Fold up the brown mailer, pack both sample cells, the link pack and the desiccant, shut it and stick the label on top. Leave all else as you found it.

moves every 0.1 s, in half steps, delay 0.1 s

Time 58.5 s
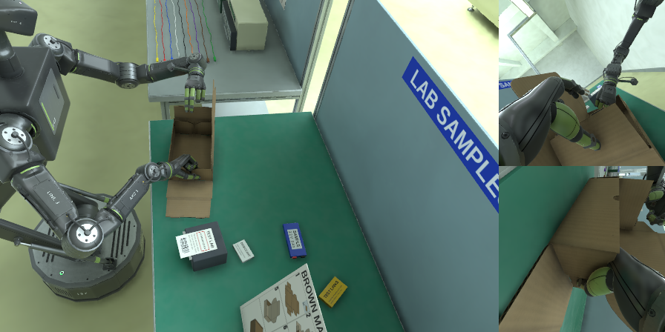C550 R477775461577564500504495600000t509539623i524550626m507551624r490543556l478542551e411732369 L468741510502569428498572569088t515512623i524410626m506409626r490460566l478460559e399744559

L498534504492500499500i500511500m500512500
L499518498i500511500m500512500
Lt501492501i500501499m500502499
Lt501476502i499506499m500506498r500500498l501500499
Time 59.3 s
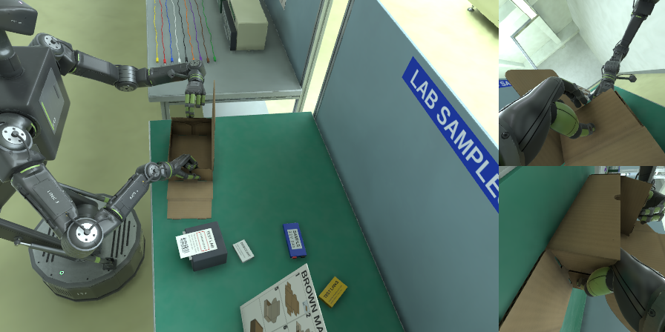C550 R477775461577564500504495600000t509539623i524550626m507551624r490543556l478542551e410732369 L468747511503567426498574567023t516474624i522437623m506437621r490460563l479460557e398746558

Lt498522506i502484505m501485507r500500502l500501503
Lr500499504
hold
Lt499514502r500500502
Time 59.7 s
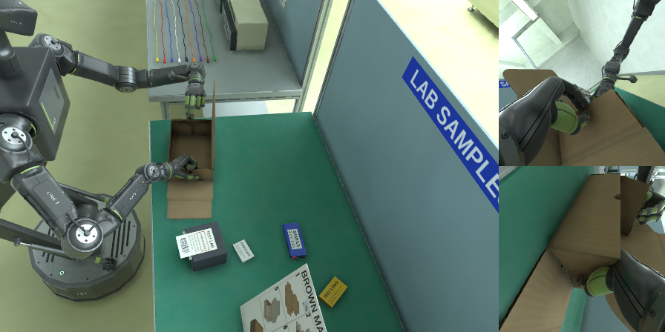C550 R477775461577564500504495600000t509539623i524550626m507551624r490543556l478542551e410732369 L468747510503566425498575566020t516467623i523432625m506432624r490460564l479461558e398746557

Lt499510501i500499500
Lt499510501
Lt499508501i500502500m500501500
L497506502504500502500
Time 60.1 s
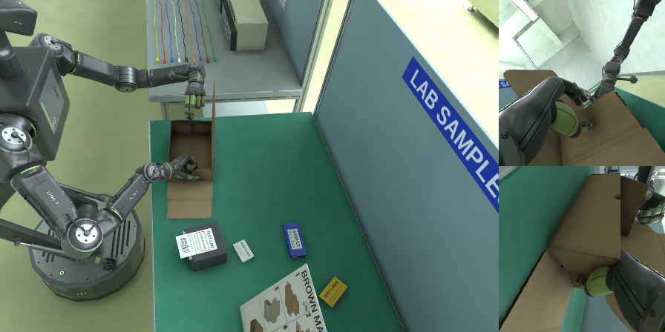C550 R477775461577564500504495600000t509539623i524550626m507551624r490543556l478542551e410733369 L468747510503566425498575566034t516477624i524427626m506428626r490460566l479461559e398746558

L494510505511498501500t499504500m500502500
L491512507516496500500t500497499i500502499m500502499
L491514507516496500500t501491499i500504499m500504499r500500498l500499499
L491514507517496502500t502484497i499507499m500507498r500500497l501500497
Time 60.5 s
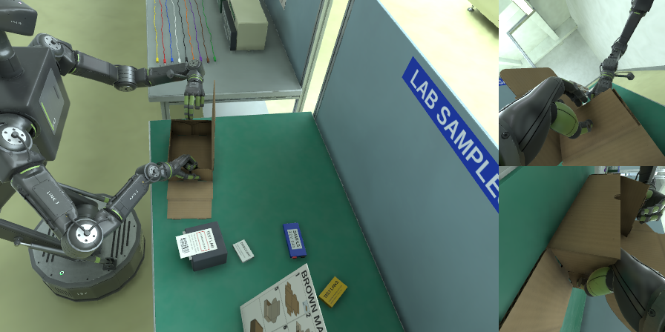C550 R477775461577564500504495600000t509539623i524550626m507551624r490543556l478542551e410733369 L467748511503571429497571571033t514478624i524429625m506429625r490460566l479461559e396746559

L490516510517496502500t503474492i499513497m499514495l501500497
L490514510514498502500t502475490i498516496m499517494r500500497l501500497
Lt501489496i499510497m500511496r500500497l500500497
Lt498522507i501491502m501493503r500500502l500500503
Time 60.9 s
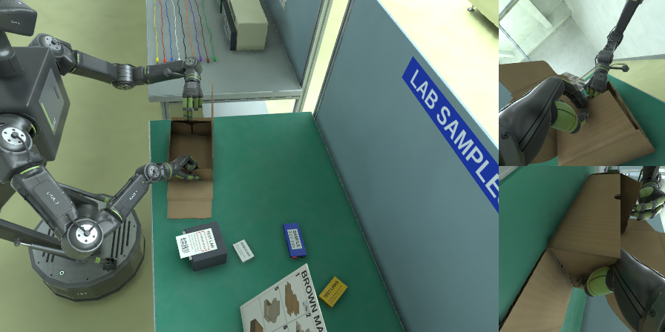C550 R477775461577564500504495600000t509539623i524550626m507551624r490543556l478542551e410732369 L465751512504578437495563577000t517453617i522440623m506438622r490460563l479461556e394747562

Li502488503m501489505r500500502
Li502488503l500499504
L500500503502500499500t499514502i501494501m500496501r500500502l500500501
L498502507510500500500t499513501i500499500m500497500l500500501
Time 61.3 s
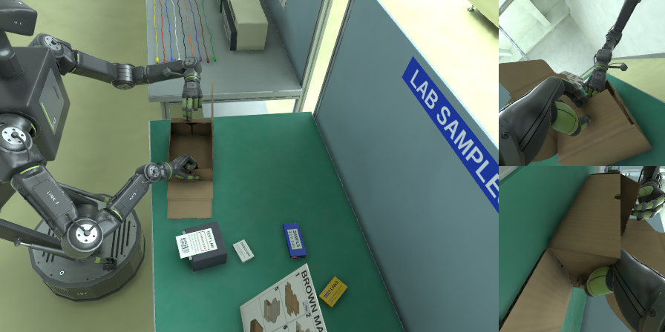C550 R477775461577564500504495600000t509539623i524550626m507551624r490543556l478542551e410732369 L465751513504578438495562578024t516470623i524429626m507431625r491460564l479461559e394747562

L499502511518500501500t499512501
L500502513522500503500t499512501i499498500m500496500r499500501
L499500511522498503500t500506500i500496500m500495500
L499502511516500500500i500493500m500494500
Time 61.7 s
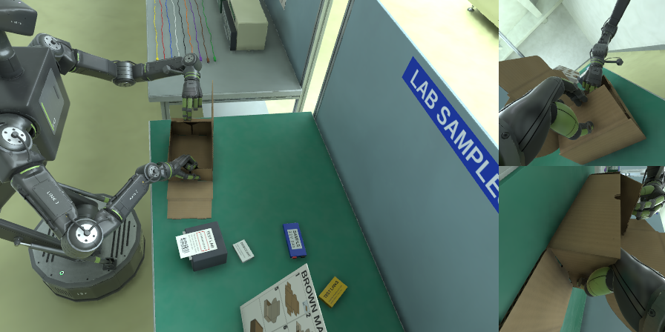C550 R477775461577564500504495600000t509539623i524550626m507551624r490543556l478542551e410732369 L465752515504585447494553584040t514483625i524427626m507428626r490460565l479461560e395744564

L499504511t501500500i500494500m500495500
L499506511t501503500i500491499m500494500
L499506511
L497506510t500506500i499490499m500493500
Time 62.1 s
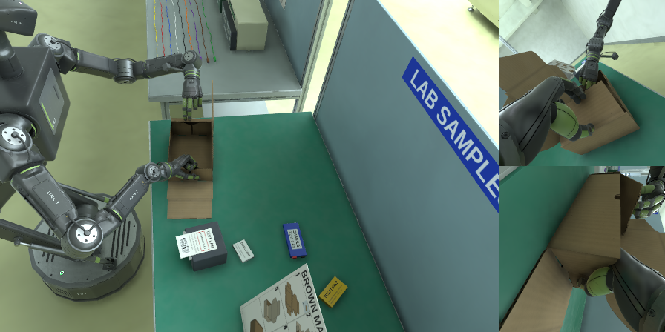C550 R477775461577564500504495600000t509539623i524550626m507551624r490543556l478542551e410732369 L465753517504588453494547588052t515486625i524418626m507421626r490460566l479461560e395743566

L499508508t500504500i500496500
L499512506490500500500t500507500i500496501m500491500
L499516506479500499500i500500501
L500520503470500498500t500507500i500497500m499490499
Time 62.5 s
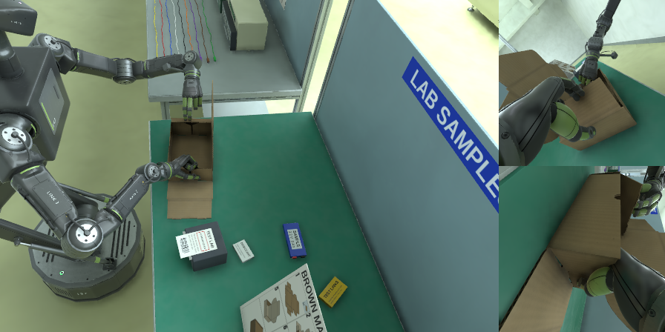C550 R477775461577564500504495600000t509539623i524550626m507551624r490543556l478542551e410732369 L464755519504587450494550587065t515492625i524410625m507413625r490460566l479461560e394744566

L498518501470500498500m499491500
L499512498482500499500m499493500
hold
Lm500499500
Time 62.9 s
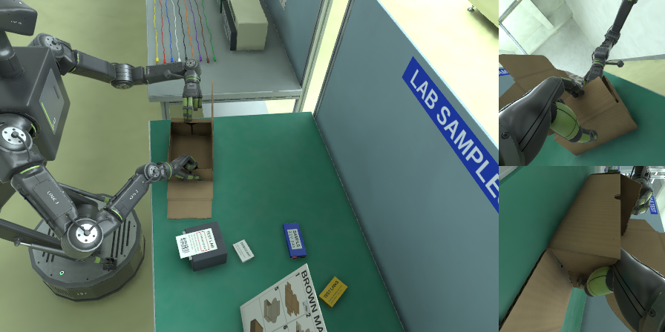C550 R477775461577564500504495600000t509539623i524550626m507551624r490543556l478542551e410732369 L464758520505576435495565575078t515499625i524408625m506403625r490460566l479461560e392748563

L500500500m500501500
hold
L499500498t500496500i500505500m501504500
L499504493i500506500m501505500e497500505
L500508484504500499500t500492500i500506500m501510501e497502502
L501510482506500501500t500491500i500506501m500513501e498504497
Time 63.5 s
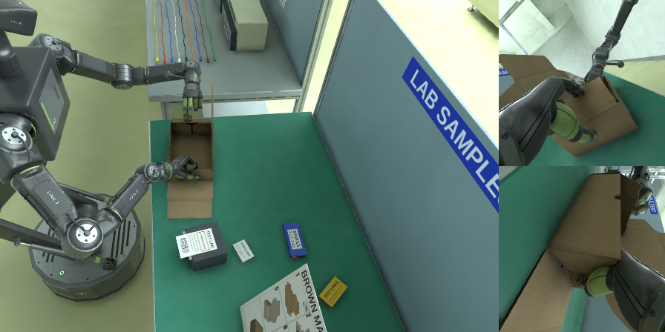C550 R477775461577564500504495600000t509539623i524550626m507551624r490543556l478542551e410733369 L464758519505576435495566575074t515497625i524410625m506405625r490460566l479461560e392748564

L501510479506500501500i500506500m500512500
L499510483517500502500t500497500i500505500m500512500
L500510487528498503500t500501500i500504500
L501510489534498504500t500501500i500505500m500505500
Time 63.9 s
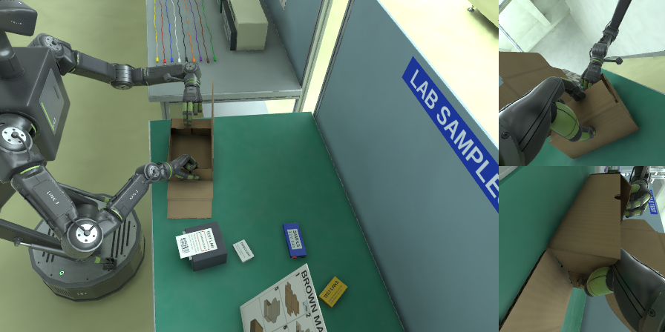C550 R477775461577564500504495600000t509539623i524550626m507551624r490543556l478542551e410733369 L465760516504580440495560580060t515491624i524418625m507415626r490460566l479461560e392748563

L501510492535500503500i500505500m499510500
L501510494535500503500i500505500m499506500
L499510498535500503500i500509500m499510500
L500516503534500504500i500505500m500512500
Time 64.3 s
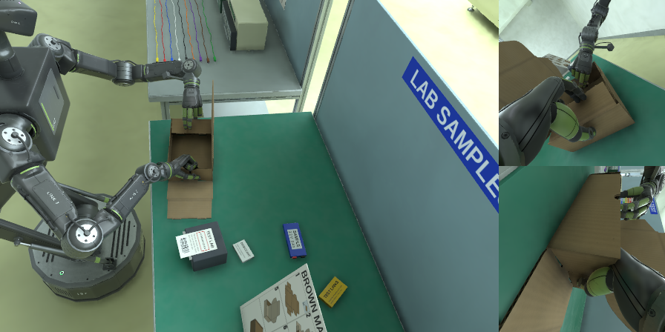C550 R477775461577564500504495600000t509540623i524550626m507551624r490543556l478542551e410733369 L465761514504592461494540592056t515492625i524423625m507420626r490460566l479461560e394745565

L501510502532500502500i500506500m500510499
L501510504534498504500t500496500i500503499m500504498
L499510506537498504500t500492500i499504499m499505498r500499499l500500499
L499510508537500504500r500499498l500500498
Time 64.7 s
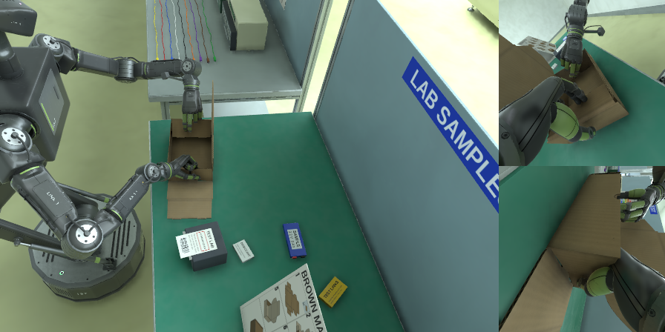C550 R477775461577564500504495600000t509540623i524550626m507551624r490543556l478542551e410733369 L465764514502599483493517598051t515491625i524427626m507423626r490460566l479461560e397741565

L501510507535500503500
L501508507531500503500r500500498l501500498
L499508508527498502500
L499508508525498503500m500505499
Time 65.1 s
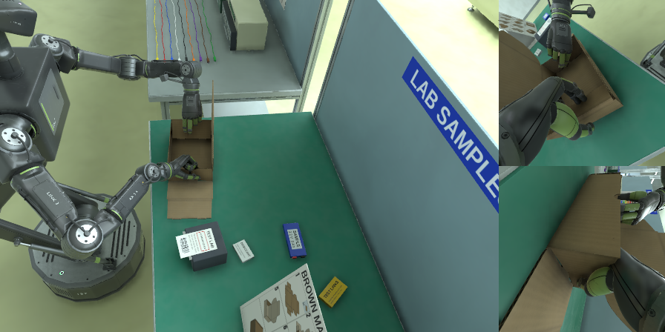C550 R477775461577564500504495600000t509540623i524550626m507551624r490543556l478542551e410733369 L465765515500600507493493600044t515484625i524426625m506423626r490460564l479461558e401737564

L499506508524498501500
L501504507517500502500
hold
hold
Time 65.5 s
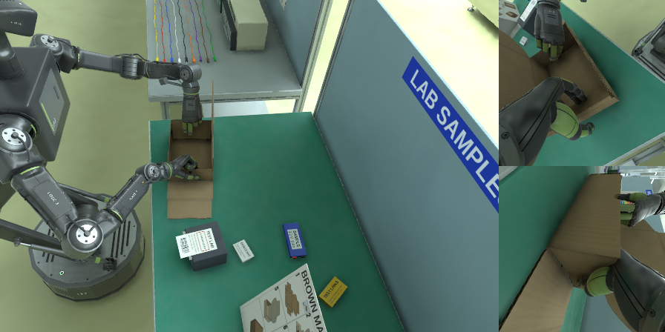C550 R477775461577564500504495600000t509540623i524550626m507551624r490543556l478542551e410733369 L464766516498597523493477597043t515484625i523427625m506424625r490460563l479461557e404735562

hold
hold
L499502508492500499500
L499506511483500498500
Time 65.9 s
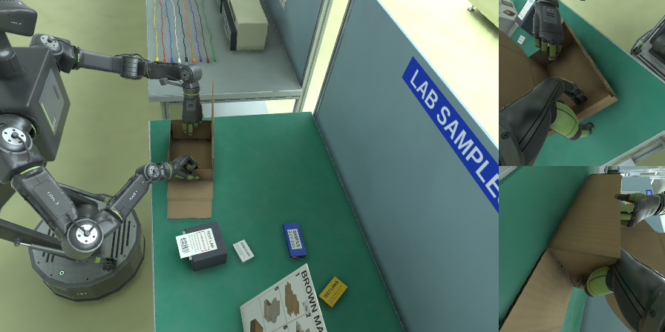C550 R477775461577564500504495600000t509539623i524550626m507551624r490543556l478542551e410733369 L465767516498597523493477597043t515484625i523427625m506425625r490460563l479461557e404734562

L498508514479498499500t500495499i500508499m500507499
L499510511479500499500
L499510511478500497500
L499508511480500498500t500499500
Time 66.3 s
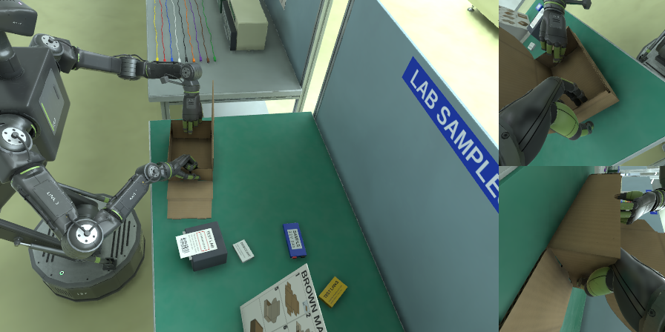C550 R477775461577564500504495600000t509539623i524550626m507551624r490543556l478542551e410733369 L464768517499600510493490599036t515481624i524430625m506429625r490460563l479461557e401737564

L499508511489498499500t500497500i499507499m500505499
L499508511496498501500
hold
L499506511497500502500
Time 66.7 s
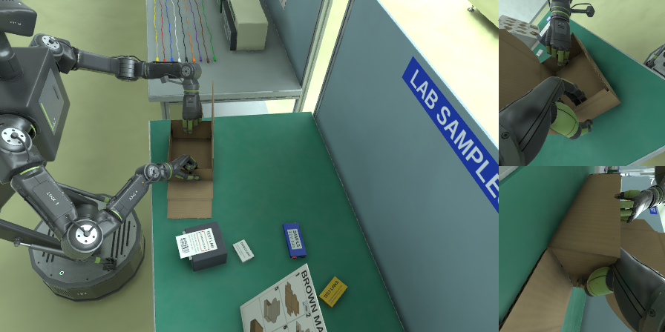C550 R477775461577564500504495600000t509540623i524550626m507551624r490543556l478542551e410733369 L465769517501600500493500600030t515478624i524433625m506432625r490459562l479461557e399739565

L498504514484500500500
L499502518472498500500
L498502520466498499500
L498500520463498499500t500497499i500507499m500505499
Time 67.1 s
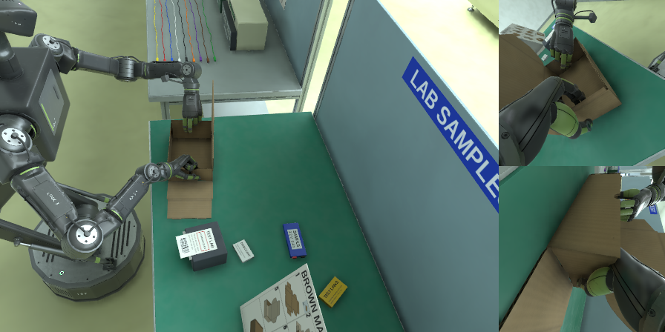C550 R477775461577564500504495600000t509540623i524550626m507551624r490543556l478542551e410733369 L465768517502600490493510599029t515477624i523434625m506433624r490459562l479461557e397741566

L498500517463498499500t500496499i500508499
L500500516463500499500t500495499m500506499
L498496514463500499500t500495499i499509498m500506498l500499499
L498494514466500496500t501494499i499509498m499507498r500500499
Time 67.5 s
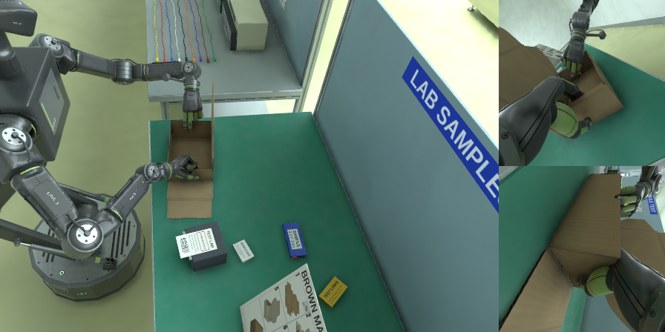C550 R477775461577564500504495600000t509540623i524550626m507551624r490543556l478542551e410733369 L464768518503594465493535593023t515474623i524436626m507435625r490459563l479461557e393745566

L500494510478500497500t501494499i499509498m499507498
Lt500494499i499509497m499507498
Lt500494499i498510497m500508498
Lt500494499i498510497m500508498r500499499l500500499
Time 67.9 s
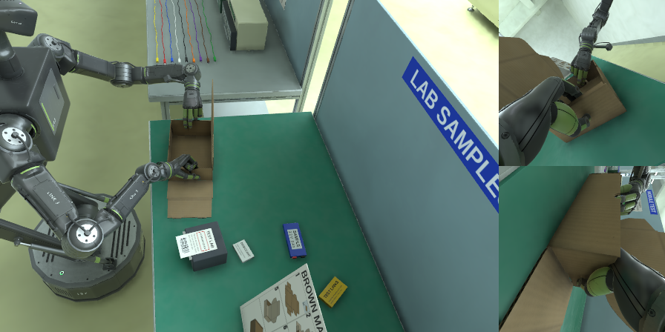C550 R477775461577564500504495600000t509540623i524550626m507551624r490543556l478542551e410733369 L464768519503587450494550587012t516467622i524440625m506439624r490459562l479460556e392747565

L501494507499498498500t501493499i498510498m500508498
Lt501492498i498511497m500508497
L501496507t501490497i498512497m500509497r500500499
Lt501489496i498512496m499509496
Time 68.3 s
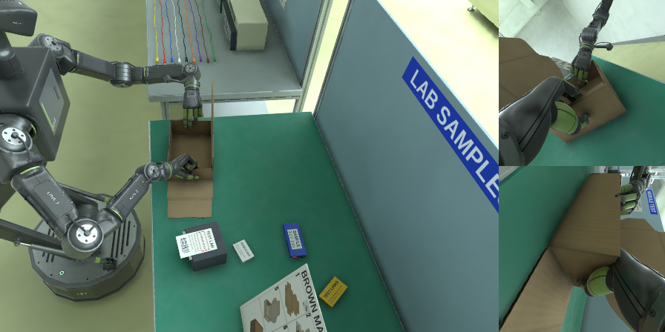C550 R477775461577564500504495600000t509540623i524550626m507551624r490543556l478542551e410733369 L464768519504587451494550587007t516464622i523442625m506442624r490459561l478460555e392747565

L501500507t501488496i498512496m499509496l501500499
L501506507t501486495i498513495m499509496
L501514507m499510495
L501520507498500501500t501485494i497514495r500499499
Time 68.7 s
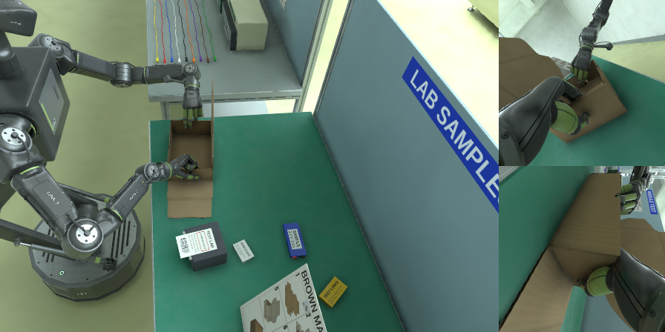C550 R477775461577564500504495600000t509540623i524550626m507551624r490543556l478542551e411733369 L464768519504587451494549587005t516464622i524443625m506443624r490459560l479460555e392747565

L499524506t501484494m499511495
L499530506
L499536506t502484494i498516494m500512494r500500499l500499499
L501540504t502484493i498518493m500513493
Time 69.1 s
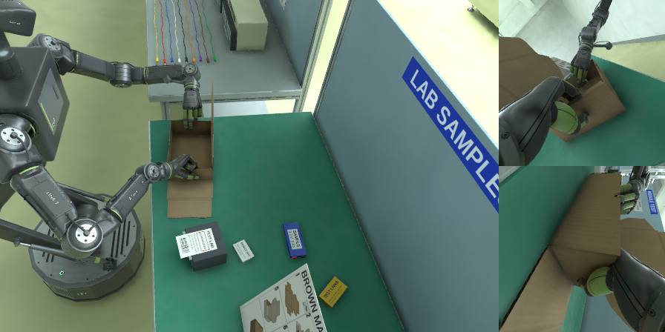C550 R477775461577564500504495600000t509540623i524550625m507551624r490543556l478542551e411733369 L464769519505587451494550587004t516461621i523441626m505443625r490458560l479460554e392747565

L500542503
Lt501483494i495519493m500514493
L497540502
Lt501482493i495520493m499515492r500500499l500500499
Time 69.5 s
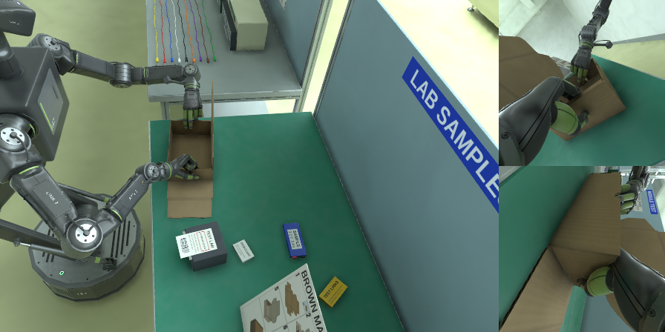C550 R477775461577564500504495600000t509540623i524550625m507551624r490543556l478542551e411733369 L465769519505587451494549587003t517460620i524441626m507442625r490458559l478459553e392747564

Lt502481492i496521492m498516491
hold
Lt502479491i496522491m499517491r500499499
L500542503t502479490i497523491m499518490
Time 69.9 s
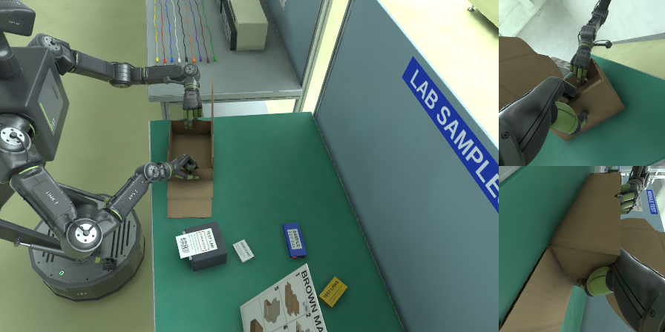C550 R477775461577564500504495600000t509540623i524550625m507551624r490543556l478542551e411733369 L464769519506587451494549587003t516459619i522440626m506442625r490458559l478459553e392747565

L500546503
L497548502t502477489r500500499
hold
Lt501475488m502519489l500499499
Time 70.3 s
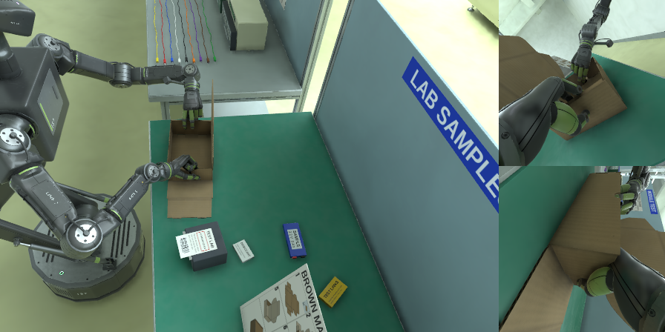C550 R477775460577564500504495600000t509540623i524550625m507551624r490543556l478542551e411733369 L465769519506587451493549587003t519460619i530442625m503443625r490457558l478459552e392747565

Lt501474488i489523491r500500499
Lt502473487i489523490m501520488
L494548502
hold
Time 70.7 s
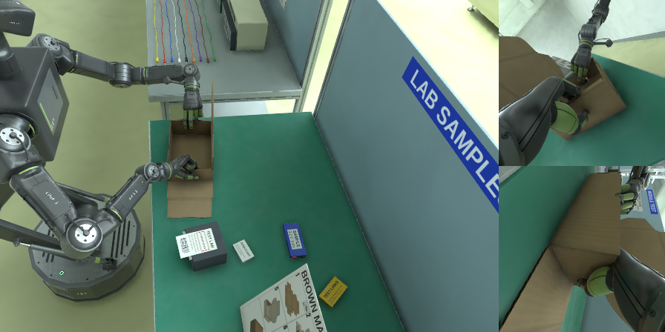C550 R477775461577564500504495600000t509540623i524550625m507551624r490543556l478542551e411733369 L465769519507587451494549587002t519459619i528441625m506442625r490457558l478458552e392747565

hold
L494542499512502508500
L495534497526502510500
L495528494532502511500e506486508
L495524491534500511500
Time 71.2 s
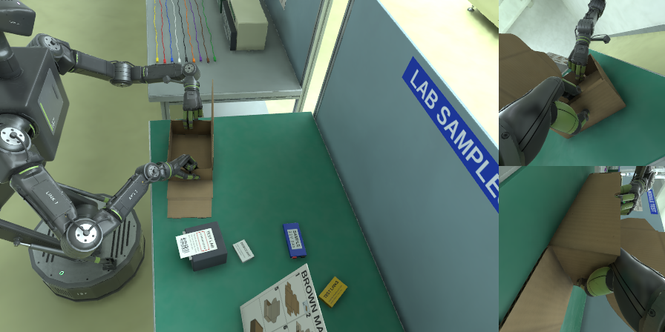C550 R477775461577564500504495600000t509539623i524550625m507551624r490543556l478542551e411733369 L465769519507591460494541591002t519459619i527442625m506442626r490458557l478458551e392746566

L495520491536500510500t501474485i492524489r499499500
L494516489539502510500
L496512488539504510500
L496508488537502508500
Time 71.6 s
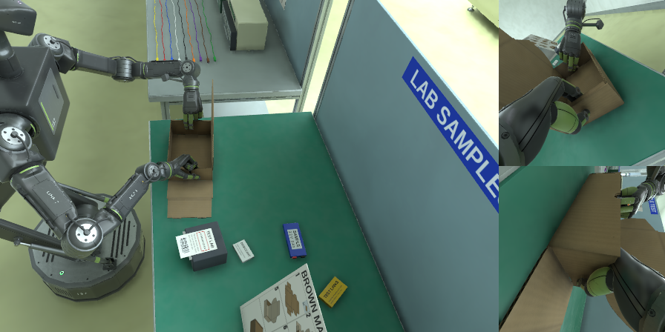C550 R477775461577564500504495600000t509539623i524550625m507551624r490543556l478542551e410733369 L465769519504598483492518598002t519459620i524442626m506442626r490459552l478458551e394742567

L498506494525502506500t503470483i496521490m499518490
Lt504468482m499516491
L498506501502500503500
L498506501498500501500t504467481i496518491
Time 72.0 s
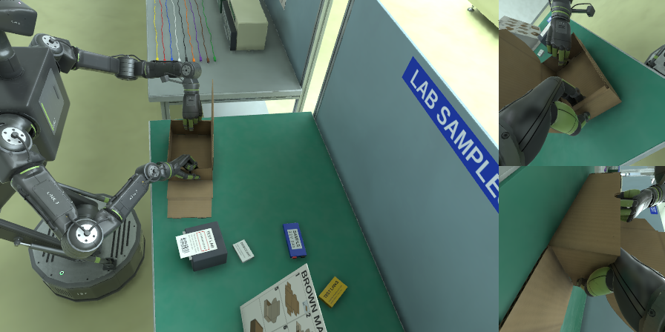C550 R477775461577564500504495600000t509539623i524550625m507551624r490543556l478542551e410733369 L465769518501600500493500600003t517463621i524445625m503445624r490457555l478458551e398739566

L498504504486500501500
L499502508473500498500
L500500510466498496500i500520491
L502498512465498497500
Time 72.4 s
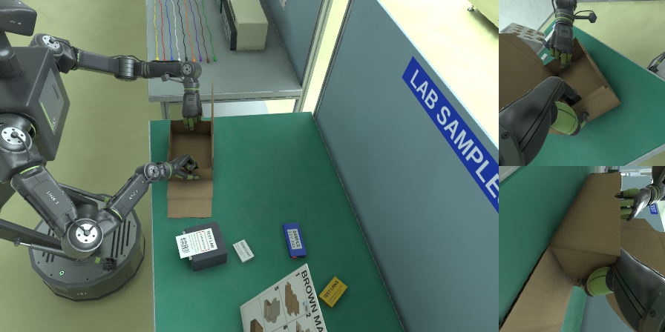C550 R477775461577564500504495600000t509539623i524550625m507551624r490543556l478542551e410733369 L464769518501599490493510599002t515462621i518445625m502445624r490457555l478458551e396740566

L502496512463498499500
L500494510462500497500
L499494511463500496500
L499492511465498497500
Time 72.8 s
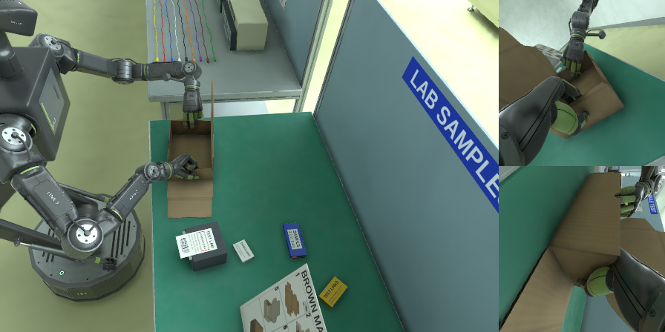C550 R477775461577564500504495600000t509539623i524550625m507551624r490543556l478542551e410733369 L464768519503594465494535593002t517462620i524445626m502444625r490457556l478458551e393744566

L500490510476498499500
Lt504470483i495522489m503517490
hold
hold
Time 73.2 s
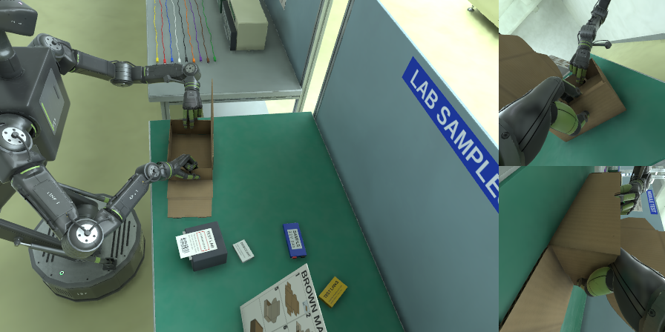C550 R477775461577564500504495600000t509540623i524549625m507551624r490543556l478542551e410733369 L464769519503588453494547588003t516461620i524443625m503444625r490457556l478458551e392747566

L500496503
L500504503m497516491
L501510502
L501516502
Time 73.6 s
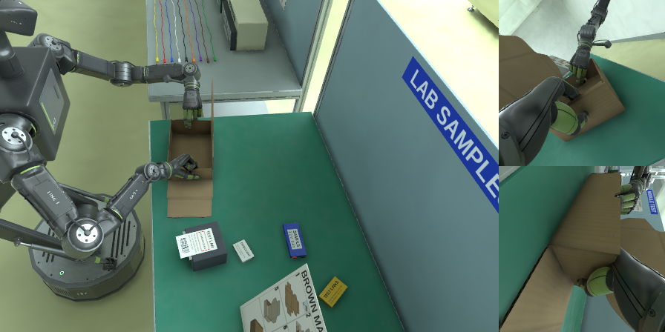C550 R477775461577564500504495600000t509540623i524550625m507551624r490543556l478542551e411733369 L464769519504588453494548588002t515461620i521443625m508444625r490457556l478458551e391747566

L501522502
L500528500t506471484m498518490
L500534500t504473486i498524489m498520488
L502538499
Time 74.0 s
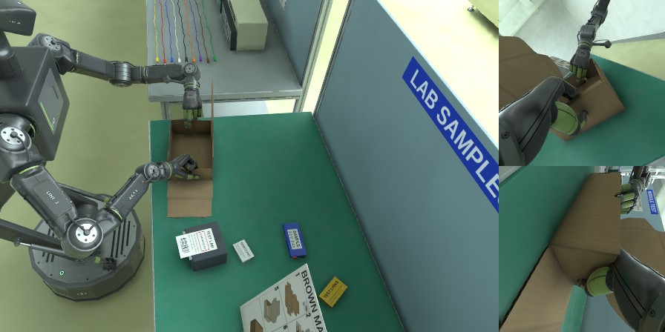C550 R477775461577564500504495600000t509540623i524549625m507551624r490543556l478542551e411733369 L464769520505587452494548587002t516460619i521442625m506443625r490457556l478458551e391747565

L502540499
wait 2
L502542499
L502546499
hold
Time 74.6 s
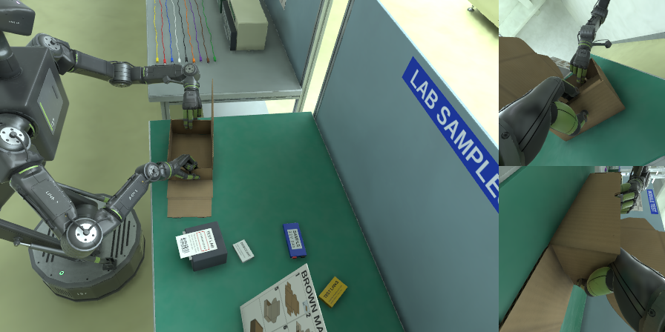C550 R477775461577564500504495600000t509540623i524549625m507551624r490543556l478542551e411733369 L464769520506587451495549587002t516459619i522442625m505443625r489457556l478458551e391747565

hold
hold
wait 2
L501540494511500507500
L501534492527500509500
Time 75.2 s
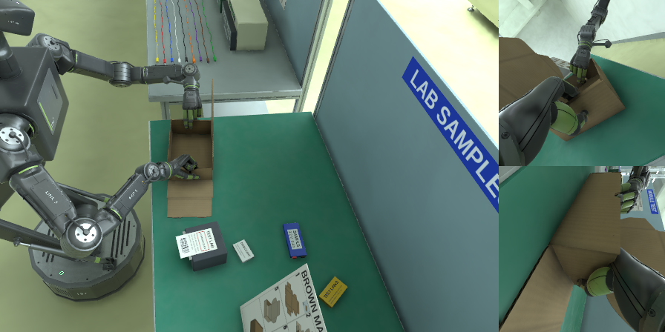C550 R477775461577564500505495600000t509540623i524549625m507551624r490543556l478542551e411733369 L464769520506587452495548587002t516459619i522442625m505443625r489457556l478458551e392747565

L501528489533500509500
L501524489535500508500
L501520489536500510500
L502514486539500510500
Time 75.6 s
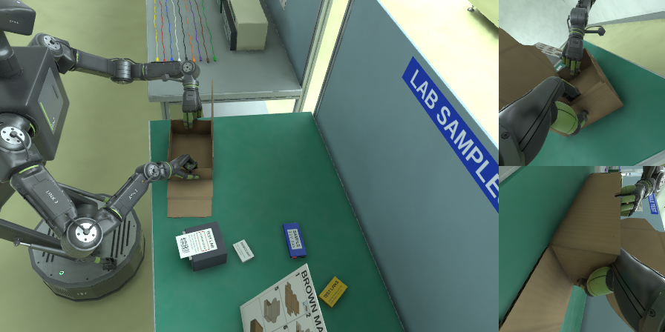C550 R477775461577564500504495600000t509539623i524549625m507551624r490543556l478542551e411733369 L464769520505596473493527596002t516459620i523443625m505442625r490459552l478458551e393744567

L502510486540502509500
L502508486537502508500
L502506493525502506500t505469483i497520490m500517490r500499502
Lt505466481i497518491m500515491
